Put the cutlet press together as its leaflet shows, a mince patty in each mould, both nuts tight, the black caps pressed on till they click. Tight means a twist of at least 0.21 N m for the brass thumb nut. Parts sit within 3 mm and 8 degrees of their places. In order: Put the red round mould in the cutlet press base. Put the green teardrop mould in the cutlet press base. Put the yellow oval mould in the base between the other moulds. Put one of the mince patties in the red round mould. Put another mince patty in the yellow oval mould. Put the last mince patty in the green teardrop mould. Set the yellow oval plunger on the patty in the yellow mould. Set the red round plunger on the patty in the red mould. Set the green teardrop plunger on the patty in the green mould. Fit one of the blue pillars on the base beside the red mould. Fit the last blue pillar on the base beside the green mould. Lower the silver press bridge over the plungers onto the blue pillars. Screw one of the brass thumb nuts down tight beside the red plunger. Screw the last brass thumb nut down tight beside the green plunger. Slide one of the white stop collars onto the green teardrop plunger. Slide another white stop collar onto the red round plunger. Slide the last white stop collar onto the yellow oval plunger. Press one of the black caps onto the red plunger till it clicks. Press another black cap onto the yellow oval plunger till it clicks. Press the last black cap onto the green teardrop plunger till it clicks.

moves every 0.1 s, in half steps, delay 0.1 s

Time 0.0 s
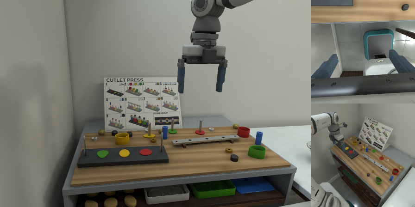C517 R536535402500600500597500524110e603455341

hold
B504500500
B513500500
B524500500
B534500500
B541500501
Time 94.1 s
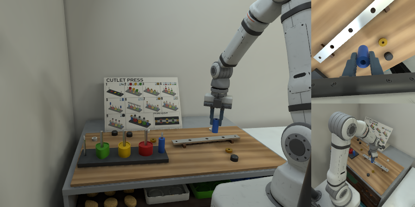C517 R566584462501600500596499472025e589462398

R371470472500430503500
R371470472498430501500
R370470470498428501500
R370472470498428501500
R370472470498430501500
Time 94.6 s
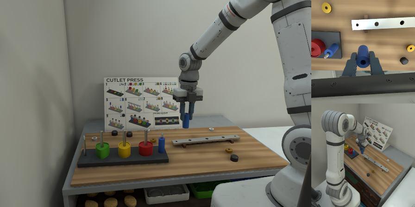C517 R532577455501600500594499535025e578462394

R370472470498430501500
R368472471498430501500
R368472471501430502500
R368474471501430502500
R370476470498428501500
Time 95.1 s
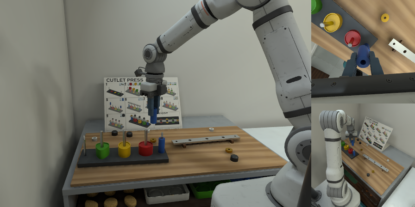C517 R498569447501600500555499584025e564467394

R371476472498428501500
R371478472498430501500
R370478470501430502500
R367482470501430502500
R370486470501430502500
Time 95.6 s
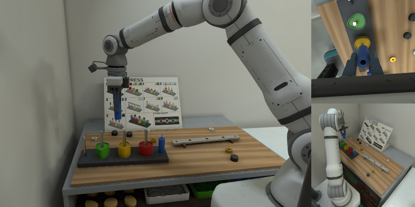C517 R464564439501600500493500600025e545477395

R377496472498434501500
R389506475498440501500
R424524484500458500500
R458534492501478502500
R486524498500492503500
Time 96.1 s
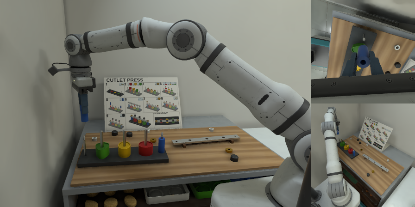C517 R438566432501600500446501584025e524498396

hold
R500500500500500500500
hold
hold
R503524500
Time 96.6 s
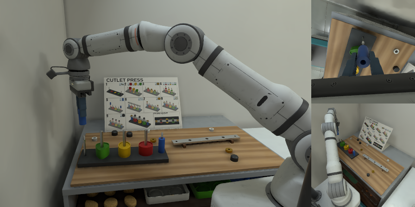C517 R436568432500600500444500583025e522500396

R503546500
R501552502
R501544502
R503536500
R500532500
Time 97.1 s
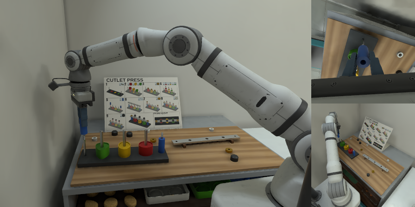C517 R437579433501600500444501583025e521502397

R500542500
R501560502
R501570502
R500572500
R501562502
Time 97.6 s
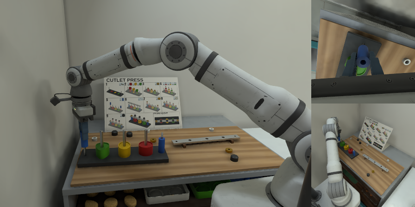C517 R437593432500600499444501583025e519505398

R501548502
R501524502
R501508502
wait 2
R501500502500500500510
hold
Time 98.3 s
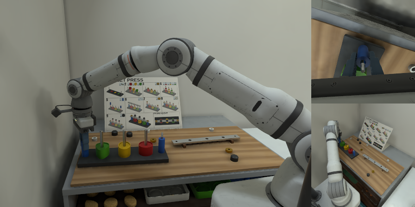C517 R437601432500600500444500583025e517509398

hold
hold
hold
hold
R499486498
R500468500
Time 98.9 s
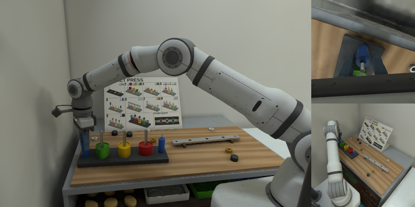C517 R437601433500600500444500583035e517509398

R503438500
R510410503
R533400510500502500513
R567412521500506500500
R600438534500508500500
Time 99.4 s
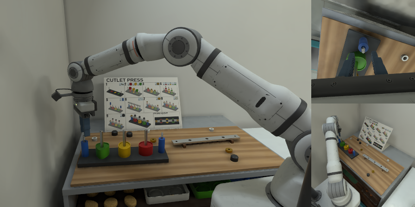C517 R440584433500600500445500583038e522500397

R618466540500508500500
R625488542499510498500
R626502541499510498500
R626508541500510497500
R626512541502510499500
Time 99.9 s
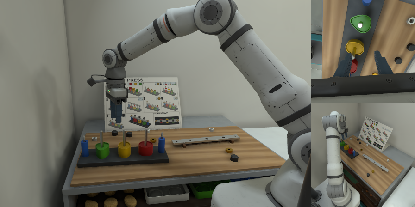C517 R469576443500600499452500588048e543480399

R625516542500510500500
R625520542500510500500
R625522542500508497500
R623524541500508497500
R622526542499510498500
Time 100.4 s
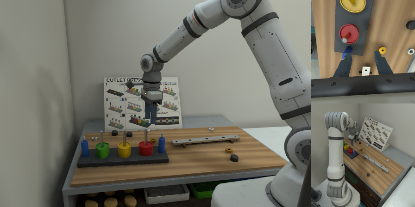C517 R502580454500600500460500591048e560471401

R622530542500510500500
R622530542502510499500
R623532541502508499500
R620534540502508499500
R620538540500510497500
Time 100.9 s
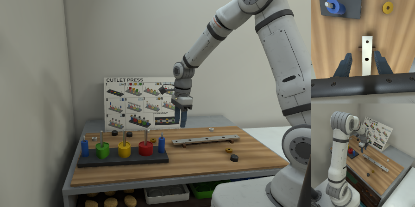C517 R534588465499600499468500595048e573468406

R615540540500510497500
R608544537500508500500
R585546530500506500500
R553544519502504499500
R525532509
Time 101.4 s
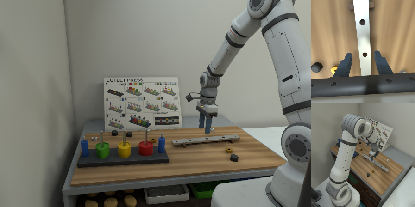C517 R563600475499600499475501597048e583472417

R508514504
hold
hold
R499500498
R499510498
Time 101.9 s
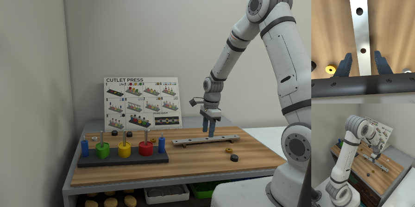C517 R565603476500600500475500597048e583472418

R498528501
R498540501499500498500
R498540501
R497526500500500500473
R499512498
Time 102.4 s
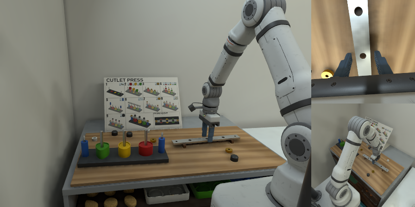C517 R565610476501600499476501597048e581476423

R500504500
hold
hold
hold
hold
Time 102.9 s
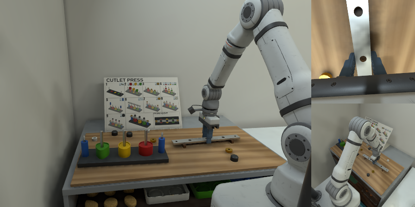C517 R565612476500600499475501597032e581477424

hold
R500480500
R496458498
R476436489
R449426477500502500500
R420428466
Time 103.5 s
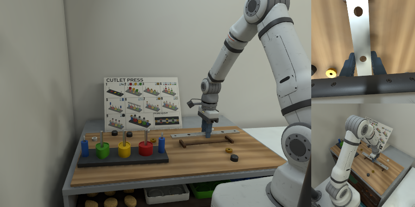C517 R562602475500600500476501597032e581473419

R401438458500504500500
R391450455
R389456455498502501500
R387460454498502501500
R385462453498504501500
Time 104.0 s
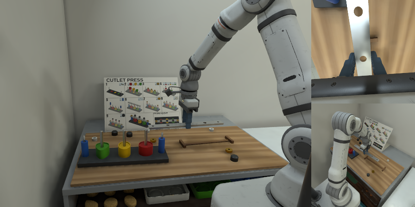C517 R535588464501600500478500598032e574468405

R385464453498504501500
R385466453498504501500
R385470453
R383472452501504502500
R382476453
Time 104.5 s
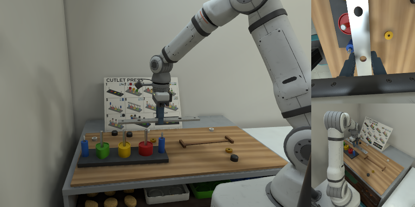C517 R505580451501600499482501598032e563469399

R383478452498504501500
R389486455
R400494459498502501500
R429510471501502502500
R459522484
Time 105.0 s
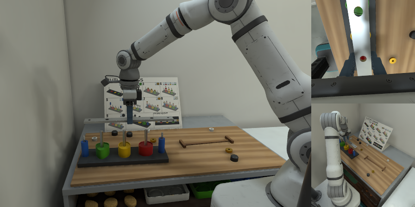C517 R477576440501600499484501599032e549475396

R485518494
hold
hold
hold
R502516499
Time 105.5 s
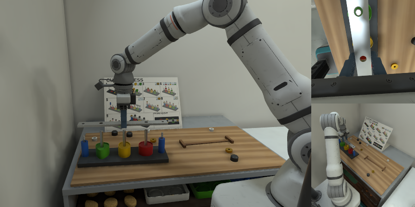C517 R474579438500600500485500599032e545477396

R502530499
R500532497
R502522499
R502520499
R500524500
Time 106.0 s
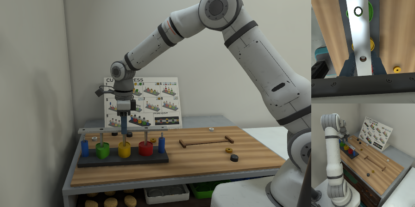C517 R474586438500600500485500599032e544479397

R500528500
R500526500
R500528500
R502532499
R500522500
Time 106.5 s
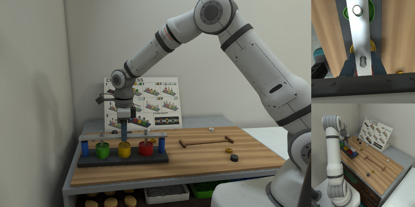C517 R474593438500600500485500599032e541482398

hold
R500500500
hold
R502500499500500500512
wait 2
R500500500
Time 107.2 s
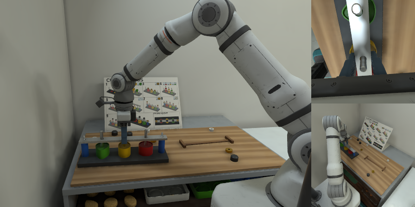C517 R474595438501600500485500599032e540483399

hold
hold
R500496500
R500480500
R501456502
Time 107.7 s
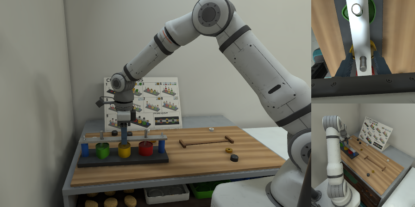C517 R474595438501600500485500599044e540483399

R505424503
R511408511
R532424541500496500500
R554458569499492498500
R568508587497490500500
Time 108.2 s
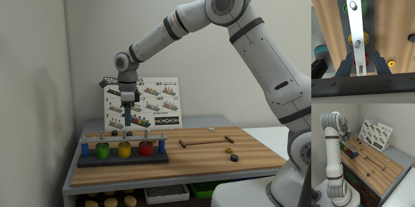C517 R478577444500600500483500599044e547476397

R569544591500490500500
R568570587500492500500
R564576582502492499500
R558578574502492499500
R551576565502492499500
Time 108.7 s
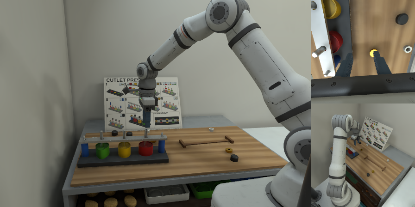C517 R496591466501600499475501597044e552480410

R536564546
R521548527501498502500
R507524509
hold
hold
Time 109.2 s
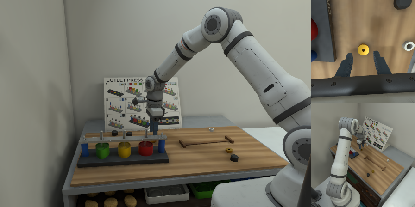C517 R502603475500600499472501596044e551487419

hold
R500500500
R500504500
R500522500
R500542500
R500550500
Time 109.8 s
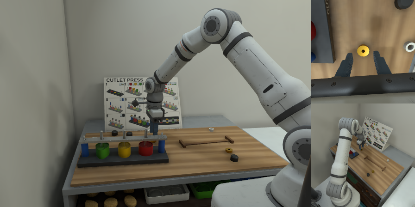C517 R502606475500600499472501596044e551488420

R500542500500500500474
R500524500
R500510500
hold
hold
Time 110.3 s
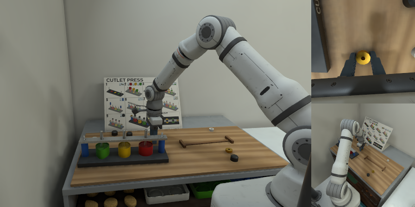C517 R502614475500600499472501596029e548492422

hold
hold
R502482499500498500500
R503460495500492500500
R507440477500472500500
R511432459500452500500
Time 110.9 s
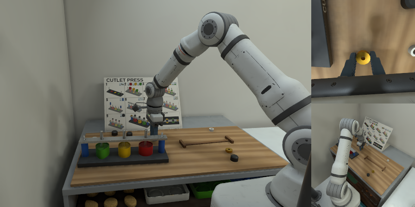C517 R503609474500600499468501595029e549490421

R515428448500438500500
R517428444499430498500
R517430441499426498500
R517430441500426500500
R517432441500428500500
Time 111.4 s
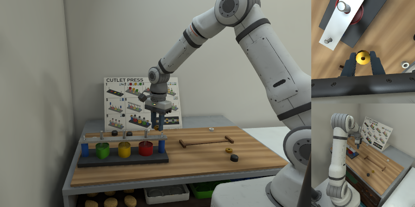C517 R507590460501600500420501560029e557476408

R517434441500428500500
R515442445499432498500
R513452452499440498500
R510472464499454498500
R507488477498470501500
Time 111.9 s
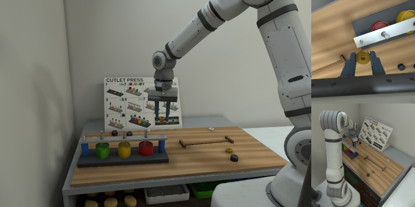C517 R511575446501600500400501504029e567465394

R503498488498484501500
hold
hold
hold
R500520500
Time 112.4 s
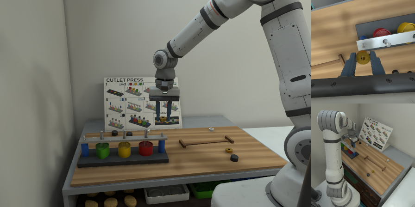C517 R511575444500600499400500494029e569464392

R498540501
R498554501500502500500
R498552501
R499540498
R499526498
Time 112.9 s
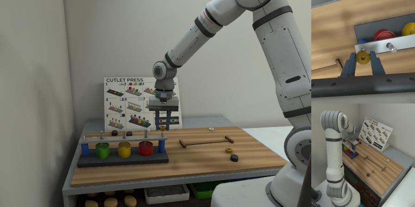C517 R511587444500600499400500495029e564467396

R500522500
R501522502
R500516500
R500506500
hold
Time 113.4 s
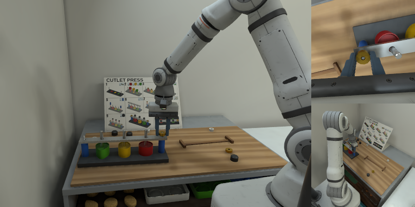C517 R511590444500600499400500495028e562469398

hold
R500504500502548499500
R500504500502598499500
R500504500500620500500
R500504500500622500500
R500504500500624500500
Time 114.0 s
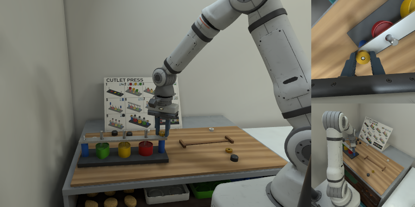C517 R511590444501600500412501547028e562469398

R498504501500624500500
R498504501500624500500
R498502501500622500500
R498502501500622500500
R498502501501624502500
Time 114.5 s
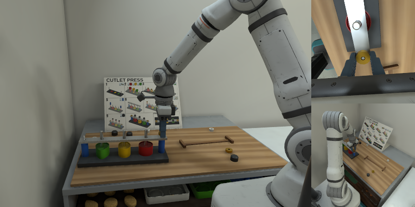C517 R511590444501600499502501600028e562469398

R500502503501624502500
R500502503500624500500
R500502503500624500500
R500502503500622500500
R500502503500622500500
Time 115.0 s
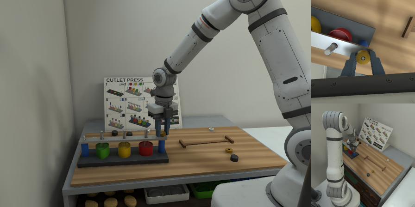C517 R511591443500600500590500543028e562468397

R500502503500624500500
R500502503500624500500
R500502500500622500500
R500502500500622500500
R498502501500622500500
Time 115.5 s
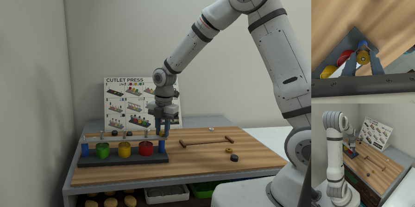C517 R511591444500600500580499439027e562469398

R498502501500622500500
R498502501500622500500
R498502501500622500500
R498502501500614500500
R500502503500574500500
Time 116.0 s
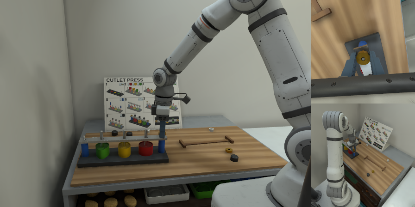C517 R511591444500600500482500402027e562469398

hold
hold
R500502503500500500500
hold
R500502503500500500510
R500502503500500500507
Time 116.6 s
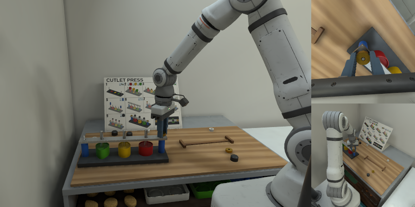C517 R511591444500600500451500413028e562469398

hold
hold
R500498500500490500500
R500498500500450500500
R500500500500406500500
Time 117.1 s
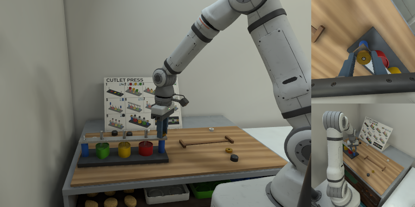C517 R511591444500600499457500410034e562469398

R499500498500380500500
R499500498500376500500
R500500500500376500500
R502500499500376500500
R500500500500376500500
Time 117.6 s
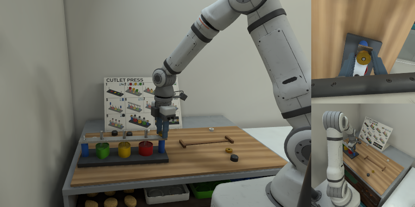C517 R511591444500600500558499418034e562469398

R500498500500376500500
R500500500500376500500
R500500500500376500500
R500500500500376500500
R500500500500376500500
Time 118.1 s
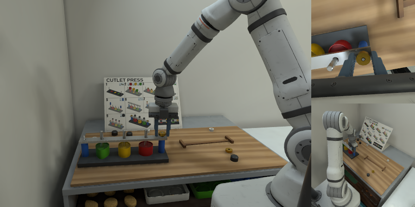C517 R511591444500600500599500517034e562469398

R502500499500376500500
R500500500500376500500
R500498500500376500500
R500498500502376499500
R500500500502376499500
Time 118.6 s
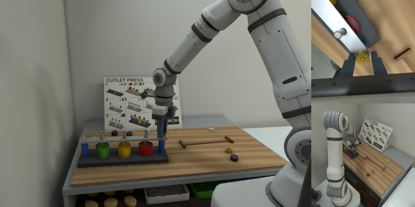C517 R511591444500600500517500598034e562469398

R500500500500376500500
R500500500500376500500
R500500500500376500500
R502500499500376500500
R500500500500376500500
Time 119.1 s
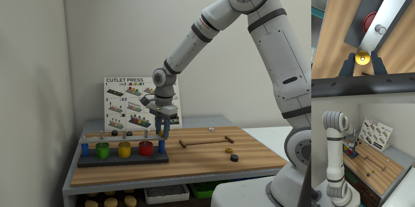C517 R511591444500600500419501558034e562469398

R500500500500376500500
R500500500500384500500
R500500500500426500500
R500498500500470500484
hold
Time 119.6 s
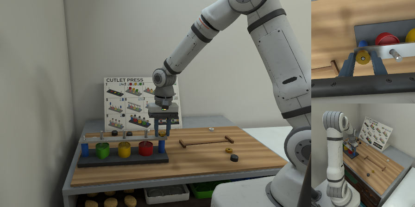C517 R511591444500600499401500485034e562469398

hold
hold
hold
hold
R500500500
hold
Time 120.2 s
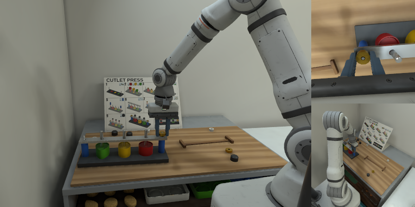C517 R511591444501600499401500484028e562469398

R500500500500508500500
R500500500500550500500
R500500500500596500500
R500500500500620500500
R500500500500624500500
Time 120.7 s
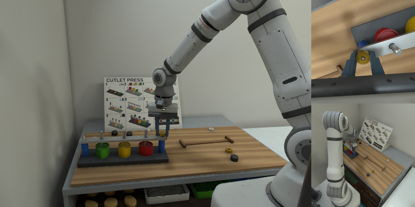C517 R511591444500600499402501518027e562469398

R500500500500624500500
R498500501500624500500
R498500501500624500500
R498500501500624500500
R498500501500624500500
